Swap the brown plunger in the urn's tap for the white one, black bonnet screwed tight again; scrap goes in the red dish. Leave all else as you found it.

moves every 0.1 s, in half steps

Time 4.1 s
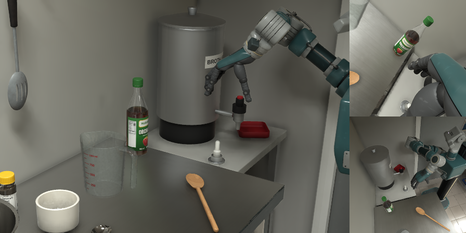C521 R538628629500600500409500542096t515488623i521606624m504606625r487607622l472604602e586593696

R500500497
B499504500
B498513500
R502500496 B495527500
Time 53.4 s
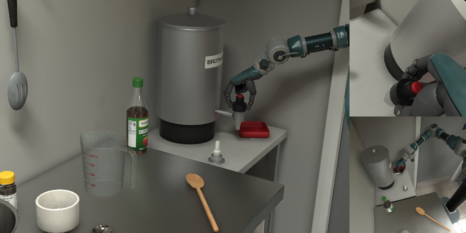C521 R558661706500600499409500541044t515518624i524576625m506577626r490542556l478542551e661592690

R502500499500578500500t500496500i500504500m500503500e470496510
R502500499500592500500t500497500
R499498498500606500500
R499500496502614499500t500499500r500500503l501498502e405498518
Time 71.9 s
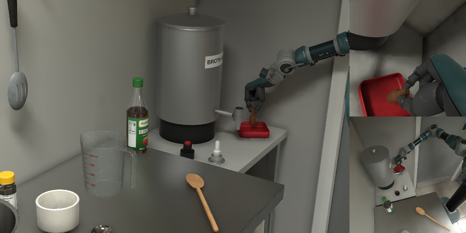C521 R575676737500600500428500570001t515536624i517558625m506545563r490543556l478541551e662593690

R499498496
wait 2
R500514497
R502530496
R502540496
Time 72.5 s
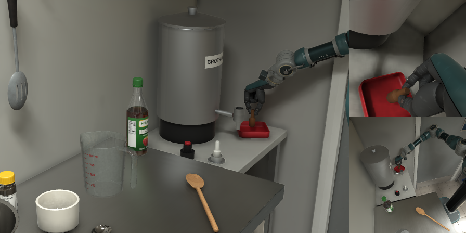C521 R575679737500600500428500570001t515536624i517558625m506545563r490543556l478541551e661593690

R499536496
R500522497
R502508496
hold
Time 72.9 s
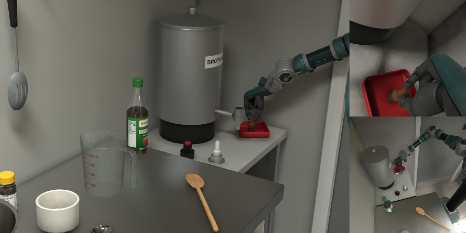C521 R575684737500600500428500570001t515536624i517558625m506545563r490543556l478541551e659594690

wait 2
Rt502513496i502487495
Rt500501500i500499500
Rt500499500i500501500
Rt500499500i500501500
Rt500498500i500502500
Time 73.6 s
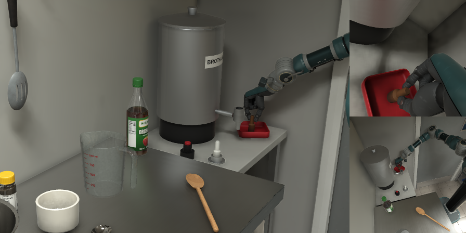C521 R575684737500600500428500570004t515534624i516560625m506545563r490543556l478541551e659594691

Rt500498500i499502500
Rt500492500i499508500m500499504r500498504l500500503
Rt500493500i499507500r500499503l500499503
Rm500499507r500498507l501498506
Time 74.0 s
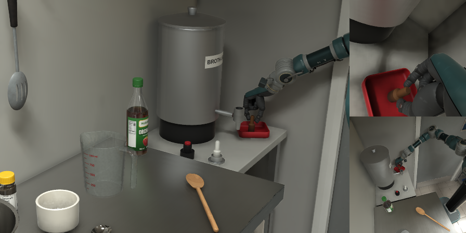C521 R575685737500600500428500570013t515527624i516566625m506544566r490542559l478541553e659595691

Rm500500505r500499504l500499504
Rm500501504r500500504l500500503
Rm500500502r500500502l500500502
R500492497m500500502r500500502
